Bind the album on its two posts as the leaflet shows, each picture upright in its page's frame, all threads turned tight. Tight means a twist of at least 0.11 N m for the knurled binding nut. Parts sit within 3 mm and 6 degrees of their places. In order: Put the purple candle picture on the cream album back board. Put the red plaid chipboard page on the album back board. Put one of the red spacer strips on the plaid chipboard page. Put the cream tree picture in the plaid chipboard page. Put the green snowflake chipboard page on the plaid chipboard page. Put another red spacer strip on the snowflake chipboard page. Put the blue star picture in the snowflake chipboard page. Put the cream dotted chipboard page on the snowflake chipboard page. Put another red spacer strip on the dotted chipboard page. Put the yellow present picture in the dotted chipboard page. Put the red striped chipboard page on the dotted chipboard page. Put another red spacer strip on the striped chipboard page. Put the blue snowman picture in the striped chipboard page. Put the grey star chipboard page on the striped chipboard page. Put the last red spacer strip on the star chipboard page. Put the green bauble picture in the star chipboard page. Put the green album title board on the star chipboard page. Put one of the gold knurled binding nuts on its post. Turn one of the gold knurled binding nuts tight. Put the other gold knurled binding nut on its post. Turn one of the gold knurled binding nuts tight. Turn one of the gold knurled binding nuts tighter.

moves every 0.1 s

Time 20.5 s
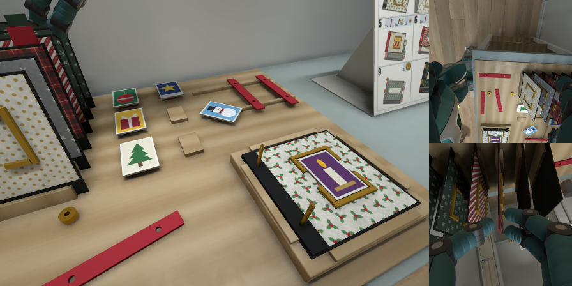C542 R450514322439570462535481408011t500484645i512513646m488512646e554477313 L404474239500600500462500592126t500575645i512426647m488426647e380434171 E478542

R495507497
R491512494
R490514493
R489513493
R490512494
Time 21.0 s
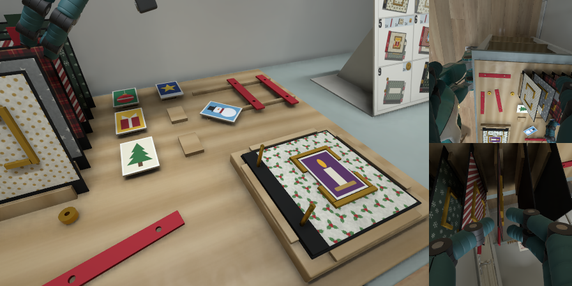C542 R446520319439570462536481409014t500484645i512514646m488515646e550481312 L404474239500600500462500592126t500575645i512426647m488426647e380434171 E478542

R491510494
R495506497
Re498497500
R500500500
hold
